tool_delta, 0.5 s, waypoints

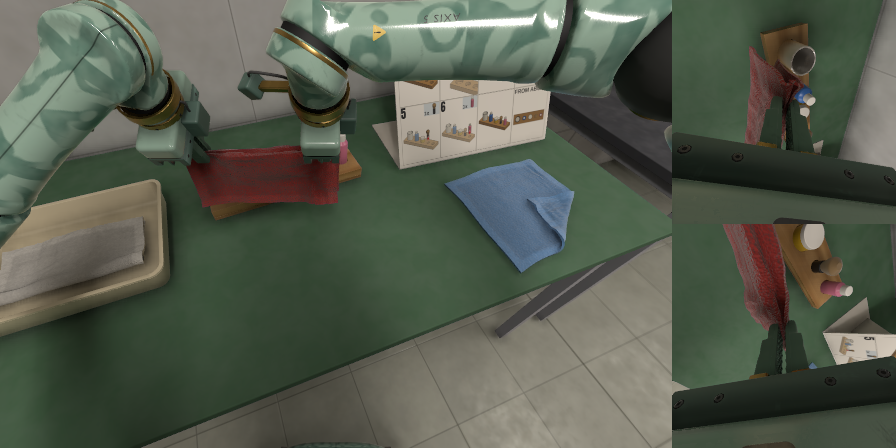R -19 313 392, 0 91 41, 0 -41 91, 6. L -216 315 391, 0 91 42, 0 -42 91, 6. Base. Head 0 52. Camera 1330, 0 79 62, 100 0 0

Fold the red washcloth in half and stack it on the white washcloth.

R499499500499500501498 L500500499500500500499 B500500500 E500500
